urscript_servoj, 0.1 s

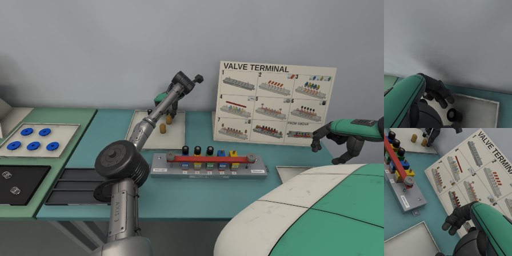R joints 97 80 -45 129 99 -84 21, 436 -225 159, 0 0 -100, 86 50 0, 37, tips 15 21 124, 23 73 125, 6 72 125, -10 40 66, -21 39 60. L joints 103 21 -73 52 42 -89 70, 755 234 32, 0 0 -100, -71 -70 0, 31, tips 15 -24 125, 24 -70 125, 6 -70 125, -10 -40 66, -21 -39 59. Torso joints 130. Base. Camera 121 160 535, 73 -3 -68, -1 -100 4
servoj([1.6863, 1.3979, -0.7849, 2.2524, 1.7217, -1.4580, 0.3672]) # right
rq_move(158) # right
set_thumb([0.015, 0.021, 0.124]) # right
set_index([0.023, 0.073, 0.125]) # right
set_middle([0.006, 0.072, 0.125]) # right
set_ring([-0.010, 0.040, 0.066]) # right
set_little([-0.021, 0.039, 0.060]) # right
servoj([1.7955, 0.3708, -1.2662, 0.8993, 0.7325, -1.5480, 1.2240]) # left
rq_move(172) # left
set_thumb([0.015, -0.024, 0.125]) # left
set_index([0.024, -0.070, 0.125]) # left
set_middle([0.006, -0.070, 0.125]) # left
set_ring([-0.010, -0.040, 0.066]) # left
set_little([-0.021, -0.039, 0.059]) # left
set_torso([0.130])
set_base([0.000, 0.000, 0.0000])

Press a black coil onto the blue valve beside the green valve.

set_middle([0.006, 0.073, 0.125]) # right
set_ring([-0.010, 0.040, 0.065]) # right
servoj([1.7839, 0.3709, -1.2661, 0.8994, 0.7275, -1.5389, 1.2297]) # left
set_base([0.000, 0.000, 0.0002])
